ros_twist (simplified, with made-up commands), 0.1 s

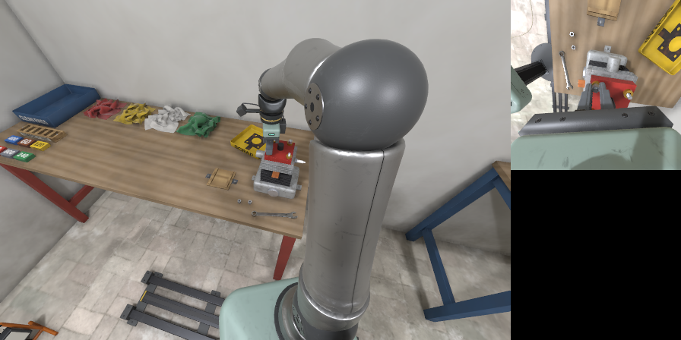R 500 5 219, 0 0 -100, 98 -18 0, 13. Head -10 48. Camera 10 137 680, 65 -11 -75, -17 -99 0

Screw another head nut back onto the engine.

twist: {linear: {x: 0.000, y: -0.001, z: 0.000}, angular: {x: 0.04, y: 0.00, z: -1.18}}
gripper: {position: 0.024}
head: {pan: 0.00, tilt: 0.00}
